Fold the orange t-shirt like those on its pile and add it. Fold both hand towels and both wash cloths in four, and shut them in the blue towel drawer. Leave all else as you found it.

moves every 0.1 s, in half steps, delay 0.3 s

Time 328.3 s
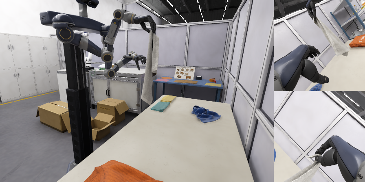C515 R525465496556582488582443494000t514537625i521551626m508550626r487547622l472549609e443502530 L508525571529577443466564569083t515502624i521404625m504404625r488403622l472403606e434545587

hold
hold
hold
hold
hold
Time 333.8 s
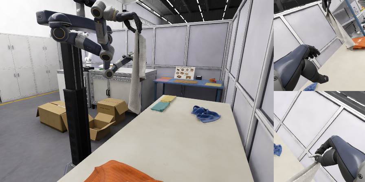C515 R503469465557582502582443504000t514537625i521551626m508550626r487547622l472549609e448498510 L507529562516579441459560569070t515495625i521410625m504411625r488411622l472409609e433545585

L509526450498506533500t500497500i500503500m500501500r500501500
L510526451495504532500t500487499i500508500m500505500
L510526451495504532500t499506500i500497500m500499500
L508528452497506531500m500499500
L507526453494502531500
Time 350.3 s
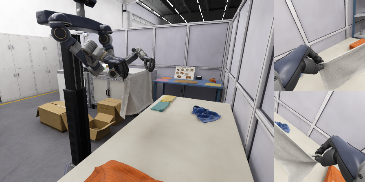C515 R484529450537592510592466480000t514536625i521551626m508550626r487547622l472549609e426526513 L523529525499585448426534558000t516462625i522448626m506450625r488453621l472451610e447543584

hold
hold
hold
hold
hold
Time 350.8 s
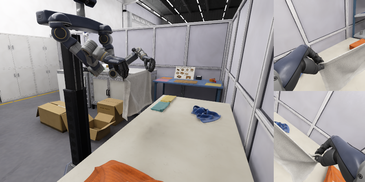C515 R484529450537592510592466480000t514536625i521551626m508550626r487547622l472549609e426526513 L523529525499585448426534557000t516462625i522448626m506450625r488453621l472451610e447543584

hold
hold
hold
hold
hold
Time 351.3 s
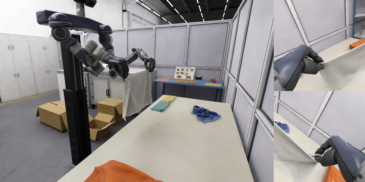C515 R484529450537593510592466480000t514536625i521551626m508550626r487547622l472549609e426526513 L523529525499585448426534557000t516462625i522448626m506450625r488453621l472451610e447543584

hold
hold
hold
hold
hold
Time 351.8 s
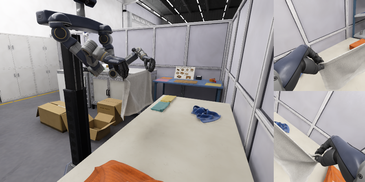C515 R484529450537593510592466480000t514536625i521551626m508550626r487547622l472549609e426526513 L523529525499585448426534557000t516462625i522448626m506450625r488453621l472451610e447543584

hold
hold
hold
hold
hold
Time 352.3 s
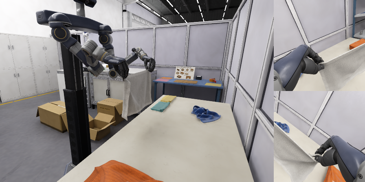C515 R484529450537593510592466480000t514536625i521551626m508550626r487547622l472549609e426526513 L523529525499585448426534557000t516462625i522448626m506450625r488453621l472451610e447543584

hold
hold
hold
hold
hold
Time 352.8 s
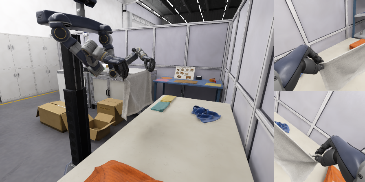C515 R484529450537593510592466480000t514536625i521551626m508550626r487547622l472549609e426526513 L523529525499585448426534557000t516462625i522448626m506450625r488453621l472451610e447543584

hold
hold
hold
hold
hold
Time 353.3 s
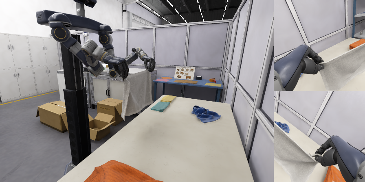C515 R484529450537593510592466480000t514536625i521551626m508550626r487547622l472549609e426526513 L523529525499585448426534557000t516462625i522448626m506450625r488453621l472451610e447543584

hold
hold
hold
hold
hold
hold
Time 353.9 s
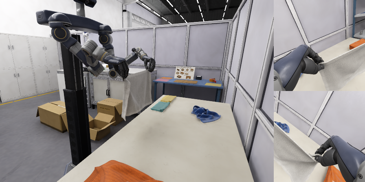C515 R484529450537593510592466480000t514536625i521551626m508550626r487547622l472549609e426526513 L523529525499585448426534557000t516462625i522448626m506450625r488453621l472451610e447543584

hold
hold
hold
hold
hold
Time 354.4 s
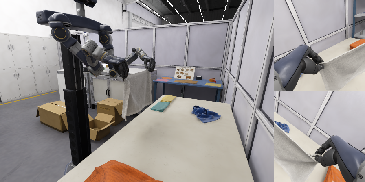C515 R484529450537593510592466480000t514536625i521551626m508550626r487547622l472549609e426526513 L523529525499585448426534557000t516462625i522448626m506450625r488453621l472451610e447543584

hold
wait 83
R520488487500502500500 L521488489502500499500
R545480473502502499500 L546478475e561484499
R558476469504502500500 L558476469504498498500
R558478469 L558476469
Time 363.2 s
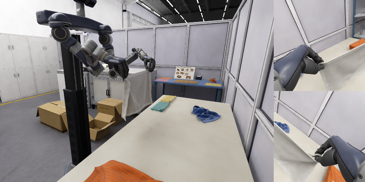C515 R486528449537592510592466479000t514536625i521551626m508550626r487547622l472549609e427525512 L525528524499585448426534558000t516462625i522448626m506450625r488453621l472451610e450542584

R555476468502502499500 L555474468501498497500
R552474470501504497500e539462475 L552474470503498496500
R550474471503504496500e537460476 L551474472
R551474472 L553472471503500496500
R555474470502502499500 L555474470
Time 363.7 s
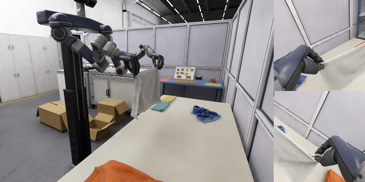C515 R502522440537592512591466476000t514536625i521551626m508550626r487547622l472549609e439516504 L541522515501587450425533557000t516462625i522448626m506450625r488453621l472451610e467536581

R556476470502502499500 L555476468501498497500
R554476469504504498500 L555476468503498496500
R554476469 L555474470503498496500
R552474470501502497500e521458464 L553474471503498496500
R549476473501502497500 L549476473
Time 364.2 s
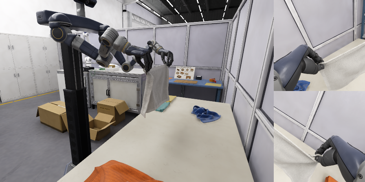C515 R518516432538592514590467473000t514536625i521551626m508550626r487547622l472549609e446506495 L557516507502588452426534558000t516462625i522448626m506450625r488453621l472451610e481525576

R530484484 L527484483
R506494494502502499500 L507492496
hold
hold
L496498502
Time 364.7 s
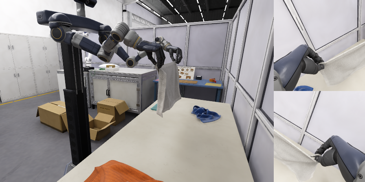C515 R529512427539591515590466472000t514536625i521551626m508550626r487547622l472549609e450499488 L568512501504588453426534558000t516462625i522448626m506450625r488453621l472451610e488517572

R498500501
hold
R497502499 L497502499
R496510500e500510496 L496510500e503508501
R496522500e500522496 L496522500e503522501
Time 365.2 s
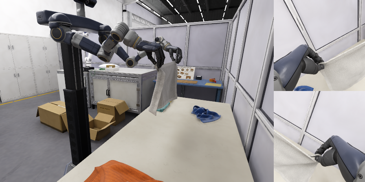C515 R528512427539591515590466471000t514536625i521551626m508550626r487547622l472549609e450499489 L567512502504588453425534557000t516462625i522448626m506450625r488453621l472451610e488517572

R496532500e502532495 L496530502e504532498
R497540499e500538496 L498538501e502538499
R497548499e498544496 L498548501e500542500
R497550499e498546496 L498552501e497544499
R496544500e500542496 L496544502e499542498
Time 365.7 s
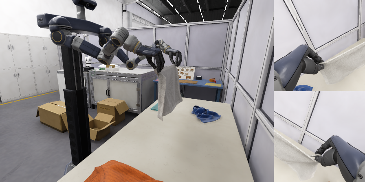C515 R528519427539591515590466471000t514536625i521551626m508550626r487547622l472549609e450506489 L567519501504588453426534557000t516462625i522448626m506450625r488453621l472451610e488524573

R496540500e501540497 L496538500e502538499
R496538502e501540497 L496538502e502538499
R496540502e500540496 L496538502e502538499
R496538500e500538496 L498536501e504536498
R497538499e502538495 L497538499e504538498
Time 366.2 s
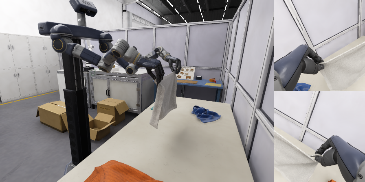C515 R528532427539591515590466471000t514536625i521551626m508550626r487547622l472549609e449518489 L567532502504588453426534557000t516462625i522448626m506450625r488453621l472451610e488536573

R497540499e502540495 L497540499e502540499
R496540500e500540496 L496540502e501540497
R496538500e500540496 L496538502e501538497
R496538500e500538496 L496538500e502538499
R497536499e502538495 L497536499e504536498
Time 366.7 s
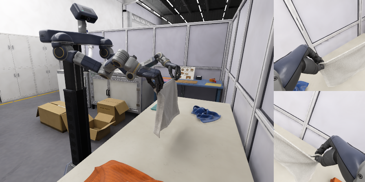C515 R528543427539591515590466471000t514536625i521551626m508550626r487547622l472549609e450529489 L567543502504588453425534557000t516462625i522448626m506450625r488453621l472451610e488547573

R498538501e500540496 L498538501e502538499
R497538499e500538496 L498538501e502538499
R496538500e501538497 L496538502e502538499
R496536500e501538497 L496536502e502538499
R496532502e503536496 L496530502e505534497
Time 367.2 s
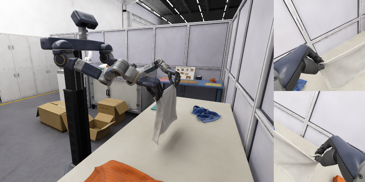C515 R528554427539591515590466471000t514536625i521551626m508550626r487547622l472549609e450541489 L567555501504588453426534557000t516462625i522448626m506450625r488453621l472451610e488558573

R497520499e502526495 L498518501e505524497
R497508499e502512495 L497506499e504510498
hold
L496500502
hold
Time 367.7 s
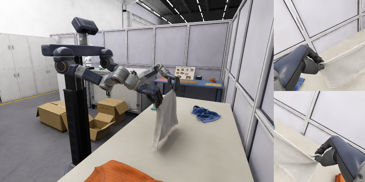C515 R528562427539591515590466471000t514536625i521551626m508550626r487547622l472549609e450549488 L567561501504588453426534557000t516462625i522448626m506450625r488453621l472451610e488566573

hold
hold
hold
hold
hold
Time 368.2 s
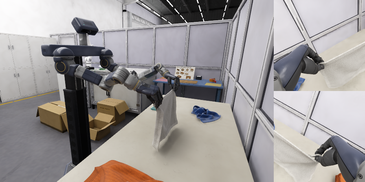C515 R528562427539591515590466471000t514536625i521551626m508550626r487547622l472549609e450549489 L567562502504588453426534557000t516462625i522448626m506450625r488453621l472451610e488566573

Re497508490
Re489524479
R497498499e481536469
Re477536467
Re476534465
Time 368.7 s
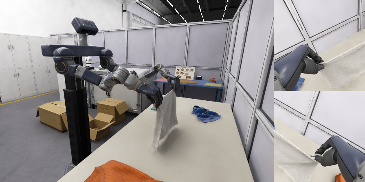C515 R528561427539591515590466471000t514536625i521551626m508550626r487547622l472549609e449551487 L567562502504588453426534557000t516462625i522448626m506450625r488453621l472451610e488566573

Re474532464
Re475528461
Re475524461
Re474522460
Re474518460
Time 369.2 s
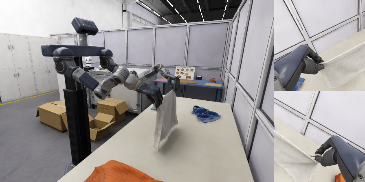C515 R528561427539591515590466471000t514536625i521551626m508550626r487547622l472549609e442560478 L567562501504588453426534557000t516462625i522448626m506450625r488453621l472451610e488566573

Re477512467
hold
R496498502
hold
hold
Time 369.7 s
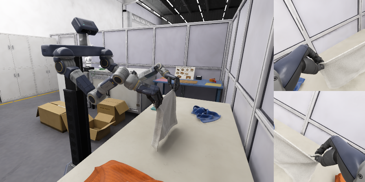C515 R528562427539591515590466471000t514536625i521551626m508550626r487547622l472549609e436565469 L567562501504588453426534557000t516462625i522448626m506450625r488453621l472451610e488566573

hold
hold
R485522506498500496500 L485522506499500498500
R473546513497498495500 L473546513498500496500
R466554516497498495500 L467552518497500495500
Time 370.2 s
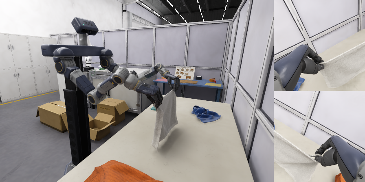C515 R528562427539591515590466471000t514536625i521551626m508550626r487547622l472549609e436565470 L567562501504588453426534557000t516462625i522448626m506450625r488453621l472451610e488566573

R464544517497500495500 L465544519497500495500
R460538519500502496500 L460538519497500495500
R457534521500502496500 L457532521499500494500
R453530526499500494500 L452528524499498494500
R448524526497500495500 L448524526497498495500
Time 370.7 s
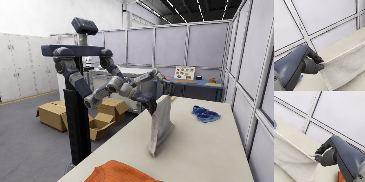C515 R520574431543589513588461472000t514536625i521551626m508550626r487547622l472549609e426577476 L559574506508587451427538556000t516462625i522448626m506450625r488453621l472451610e477579577

R445522528497502495500 L445522528497500495500
R443522529500502496500 L443522529
R443522529500502496500 L444522530498500496500
R446524527499502494500 L445522528497500495500
R448526526497500495500 L448524526499500494500
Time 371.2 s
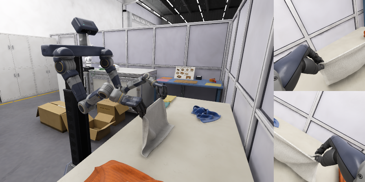C515 R506581438548587511585456471000t514536625i521551626m508550626r487547622l472549609e411588484 L545581513513585450428543555000t516462625i522448626m506450625r488453621l472451610e461589581

R450528525498500496500 L451528527499500494500
R453532523500502496500 L454532525497500495500
R455536522499502494500 L455536522497500495500
R458540523497502495500 L457538521499498494500
R460544522497502495500 L459542520499498494500
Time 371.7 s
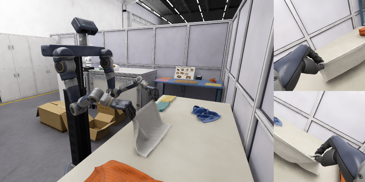C515 R493588445552585508583452470000t514536625i521551626m508550626r487547622l472549609e392594491 L532589520518584448431548553000t516462625i522447626m506450625r488453621l472451610e441594585

R461546521499502494500 L461546521499500494500
R460546519499504494500 L461546521499500494500
R460546519497504495500 L461546521499498494500
R461546521497502495500 L461546521499498494500
R461546521499500494500 L460546519499498494500
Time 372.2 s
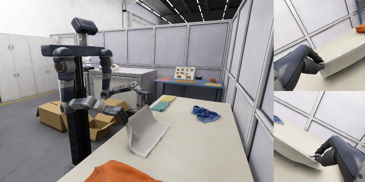C515 R482600451557582505579447469000t514536625i521551626m508550626r487547622l472549609e371594497 L521600525524582447433553552000t516462625i522447626m506450625r488453621l472451610e422595586

R461546521499500494500 L460544519499498494500
R460544522496502493500 L460544522498498492500
R460544522496500493500 L460544522500498491500
R460544522496500493500 L459544520500496491500
R459544520496500493500 L459544520499496489500
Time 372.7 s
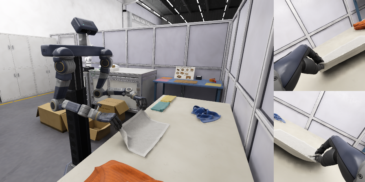C515 R472613456562578502575442469000t514536625i521551626m508550626r487547622l472549609e353590499 L511613531530579447435558550000t516462625i522447626m506450625r488453621l472451610e405591586

R459546520498500492500 L459544520499496489500
R463540520498500492500 L463540520500496491500e464482501
R479522511497500495500 L478524514e481488506
R493506504 L491508505501500497500e495496503
hold
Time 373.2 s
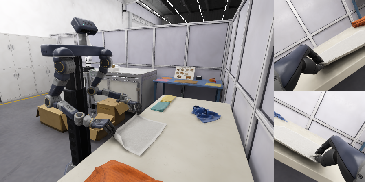C515 R461625461567574500571436470000t514536625i521551626m508550626r487547622l472549609e345585506 L500625536539576448439564547000t516462625i522447626m506450625r488453621l472451610e393585586

hold
hold
hold
R501498502
R502500504
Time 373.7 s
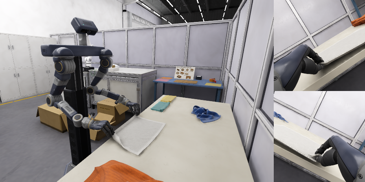C515 R461626462568574500571435471000t514536625i521551626m508550626r487547622l472549609e345585507 L499626537540575448439564547000t516462625i522447626m506450625r488453621l472451610e392585586

hold
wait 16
R500498500t505534483i498481491m497491494r500503500l500502500
R502496499t503515493i499497498m496504498r500511501l498511501
R504494498t501493499i500513500m498514500r499520501l499518501
R505494497t501485500i500518499m499518500r500519500l500518500
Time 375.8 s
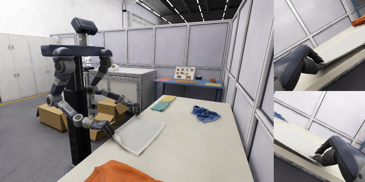C515 R461626462567574500571435471000t514537625i521552626m507551626r487547622l472549609e345585507 L499626537540575448439564547000t516462625i522447626m506450625r488453621l472451610e392585586

R504494498t502482501i500519499m500516500r501513499
R504494498t500489501i500511500r501507499l501508499
R504494498t500497500i500503500m500503500
R504494498i500499500l501503500
R504496498
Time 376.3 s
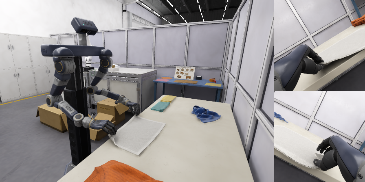C515 R462625461567574500571435471035t515522624i521572625m504571625r488570622l472571610e346585506 L500626537540575448439564547000t516462625i522447626m506450625r488453621l472451610e392585586

R504496498
R504496498
R503494501
R501496502
hold
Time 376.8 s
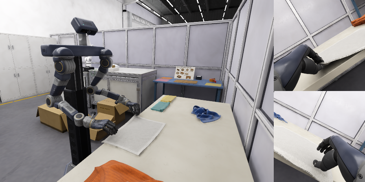C515 R463624461568574500571435471034t515522624i521571625m504571625r488572622l472574609e346586505 L499626537540575448439564547000t516462625i522447626m506450625r488453621l472451610e392585586

hold
R493498488500502500500
R489496476500504500500
R487496473500506500500
R486496474500506500500
R485496472500506500500
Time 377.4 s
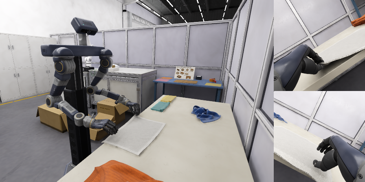C515 R463623459567574499570435470034t515522624i521571625m504571625r488572622l472574609e346586505 L500626537540575448439564547000t516462625i522447626m506450625r488453621l472451610e392585586

R486498474500504500500
R486498474500504500500
R484498475500506500500e499500498
R484498475500506500500e499500498
R484500475499506498500e502500499
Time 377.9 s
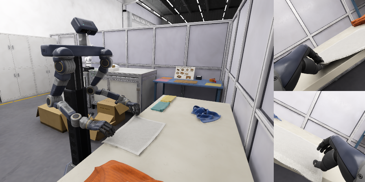C515 R459622451567574496569436467034t515522624i521571625m504571625r488572622l472574610e347586505 L499626537540575448439564547000t516462625i522447626m506450625r488453621l472451610e392585586

R486500474499506498500e504502500
R484500475500504500500e505502502
R484500475500504500500e505502502
R484502475500506500500
R482502476500506500500
